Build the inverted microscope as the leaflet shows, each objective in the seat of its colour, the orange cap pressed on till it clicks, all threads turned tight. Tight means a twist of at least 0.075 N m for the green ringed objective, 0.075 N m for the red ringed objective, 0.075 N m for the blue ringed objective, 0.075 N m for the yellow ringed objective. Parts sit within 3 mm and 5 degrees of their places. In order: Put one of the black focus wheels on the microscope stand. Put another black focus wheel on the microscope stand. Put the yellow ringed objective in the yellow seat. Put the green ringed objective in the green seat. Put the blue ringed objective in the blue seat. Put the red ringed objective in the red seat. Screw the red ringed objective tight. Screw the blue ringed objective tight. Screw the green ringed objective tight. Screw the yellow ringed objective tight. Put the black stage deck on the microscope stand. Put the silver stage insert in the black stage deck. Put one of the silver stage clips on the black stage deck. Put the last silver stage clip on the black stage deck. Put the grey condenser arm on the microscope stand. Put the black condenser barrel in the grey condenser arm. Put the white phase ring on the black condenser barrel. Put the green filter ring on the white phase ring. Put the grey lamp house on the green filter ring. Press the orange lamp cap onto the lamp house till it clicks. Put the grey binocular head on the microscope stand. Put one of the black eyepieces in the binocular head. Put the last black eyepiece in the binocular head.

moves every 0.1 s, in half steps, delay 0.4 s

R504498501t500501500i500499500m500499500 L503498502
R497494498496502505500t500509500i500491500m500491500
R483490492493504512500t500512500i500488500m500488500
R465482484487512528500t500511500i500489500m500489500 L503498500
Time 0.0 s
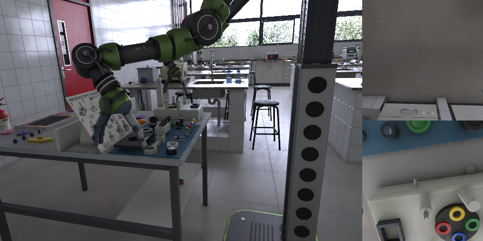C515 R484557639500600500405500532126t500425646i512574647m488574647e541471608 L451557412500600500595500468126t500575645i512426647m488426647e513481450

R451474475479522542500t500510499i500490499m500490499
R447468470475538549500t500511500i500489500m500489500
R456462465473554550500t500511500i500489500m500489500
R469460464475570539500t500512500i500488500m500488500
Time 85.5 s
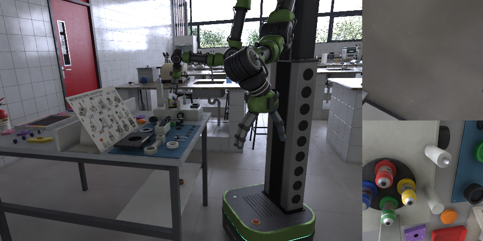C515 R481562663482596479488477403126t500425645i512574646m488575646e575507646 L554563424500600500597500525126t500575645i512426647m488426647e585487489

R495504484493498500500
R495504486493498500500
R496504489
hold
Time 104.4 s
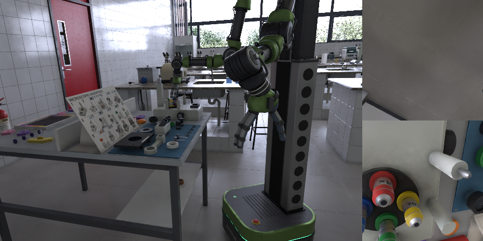C515 R482572663484595472489470405126t500422644i512574646m488575646e573506647 L554563425500600500597500525126t500575645i512426647m488426647e585487489

R491498526t500495497
R500498527t500494497
R506498529
R514498528t500489496
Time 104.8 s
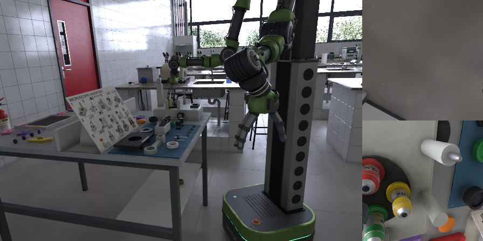C515 R476572662484594471491470405126t500431648i512574646m488575646e569505648 L554564424500600500597500525126t500575645i512426647m488426647e585487489

R521500528t500486495
R530500523t500484494
R538500516t500484493
R544502505t500488494
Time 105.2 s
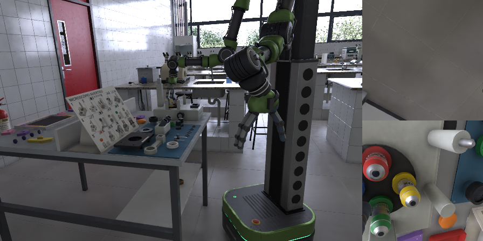C515 R475572665483594470492469405123t500434649i512574646m488575646e568505649 L554564424500600500597500526126t500575645i512426647m488426647e585487489

R535498494t500496498
R522498484t500504502
R512500477t500507503
R504502475t500508503
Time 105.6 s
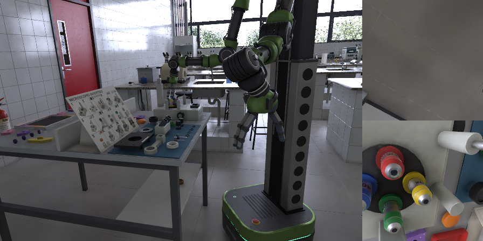C515 R478572669483594471493469405126t500419643i512574646m488575646e572506649 L554563425500600500597500525126t500575645i512426647m488426647e585488489

R500500477t500506502
R499500482t500507503
Rt500509505
Rt500510505
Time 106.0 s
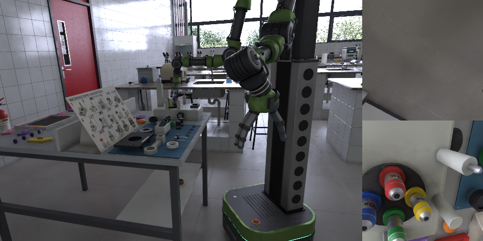C515 R482571666483594471491470405126t500419643i512574646m488575646e574506648 L554564424500600500597500525126t500575645i512426647m488426647e585487489

Rt500509504
Rt500507503
hold
hold
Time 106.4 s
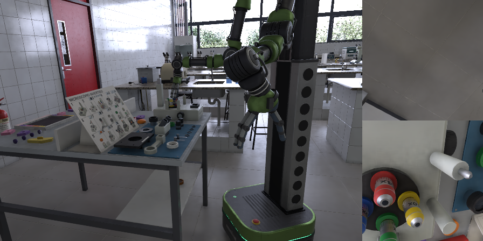C515 R483572664484594472490470405126t500422644i512574646m488575646e575506647 L554563425500600500597500525126t500575645i512426647m488426647e585487489

R496498499t500500501
R492498497t500499499
R489498494t500497499
R485500494
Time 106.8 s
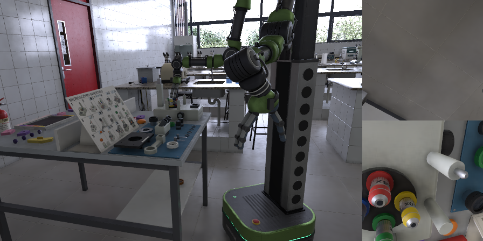C515 R482572663484594472490470405126t500430647i512574646m488575646e574506647 L554564424500600500597500525126t500575645i512426647m488426647e585487489

R484498495t500496498
R483498500t500495498
R485498504
R486500505t500495497
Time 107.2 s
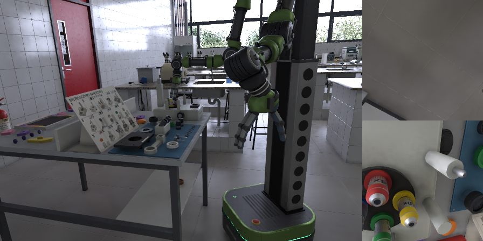C515 R481572662484594471490469405126t500429648i512574646m488575646e573506647 L554563424500600500597500525126t500575645i512426647m488426647e585487489

R487500508t500494497
R487500510
R488498513t500493497
R488498516t500492497
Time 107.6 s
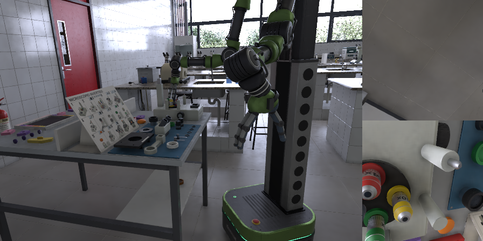C515 R479572662484594471491469405126t500428647i512574646m488575646e571506647 L554564424500600500597500525126t500575645i512426647m488426647e585487489

R491498518
R496500522t500491496
R500500523t500490495
R505500524
